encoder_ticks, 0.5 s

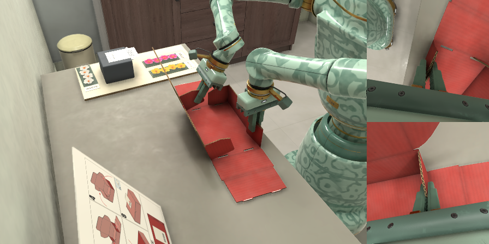R joints 113 31 -105 104 -141 84 58, 622 -127 44, 48 -2 -87, -4 -100 0, 3. L joints 122 21 -110 98 -104 89 141, 526 74 53, -1 1 -100, 100 8 -1, 9. Torso joints 173. Base. Camera 965 678 703, -26 -71 -66, -93 36 -3
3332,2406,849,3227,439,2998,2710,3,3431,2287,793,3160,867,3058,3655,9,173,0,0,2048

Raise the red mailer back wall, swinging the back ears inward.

3317,2404,842,3231,427,3003,2733,5,3430,2289,796,3160,862,3051,3669,7,172,0,0,2048
